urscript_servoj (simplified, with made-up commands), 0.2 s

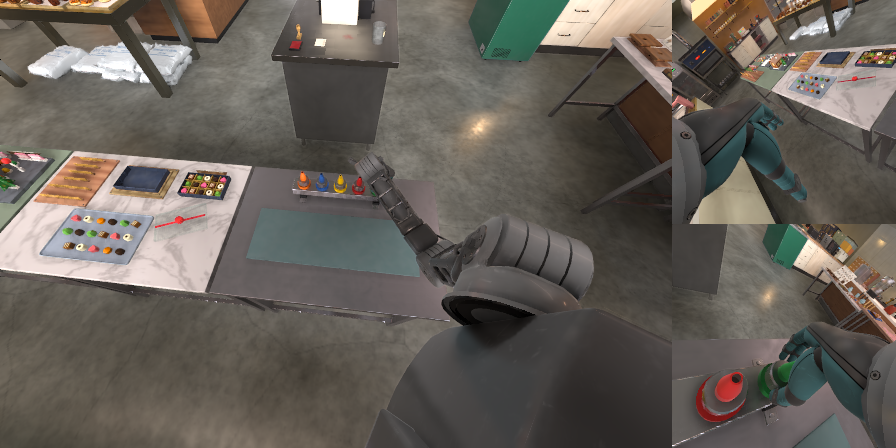R joints -4 17 32 95 -19 -92 75, 332 -642 82, 0 0 -100, -31 -95 0, 50, tips 14 14 124, 23 78 125, 6 79 125, -10 41 60. L joints 50 50 -26 114 51 -98 35, 553 292 437, 0 0 -100, -100 0 0, 96, tips 15 12 123, 21 -106 124, 4 -106 125, -13 -107 122. Torso joints 498. Base. Head -60 62. Camera 192 -56 819, 24 -41 -88, -86 -50 0
right: servoj([-0.0656, 0.3026, 0.5520, 1.6581, -0.3381, -1.6031, 1.3092])
right: rq_move(123)
right: set_thumb([0.014, 0.014, 0.124])
right: set_index([0.023, 0.078, 0.125])
right: set_middle([0.006, 0.079, 0.125])
right: set_ring([-0.010, 0.041, 0.060])
left: servoj([0.8687, 0.8707, -0.4487, 1.9856, 0.8886, -1.7104, 0.6070])
left: rq_move(0)
left: set_thumb([0.015, 0.012, 0.123])
left: set_index([0.021, -0.106, 0.124])
left: set_middle([0.004, -0.106, 0.125])
left: set_ring([-0.013, -0.107, 0.122])
set_torso([0.498])
set_base([0.000, 0.000, 0.0000])
set_head([-1.0424, 1.0798])

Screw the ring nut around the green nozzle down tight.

right: servoj([-0.2749, 0.3719, 0.5638, 1.7750, -0.0732, -1.3358, 0.9872])
right: rq_move(126)
right: set_thumb([0.015, 0.015, 0.124])
right: set_index([0.023, 0.079, 0.125])
right: set_ring([-0.010, 0.040, 0.065])
left: servoj([0.8690, 0.8698, -0.4497, 1.9861, 0.8872, -1.7104, 0.6080])
set_base([0.000, 0.000, 0.0004])
set_head([-1.0411, 1.0795])
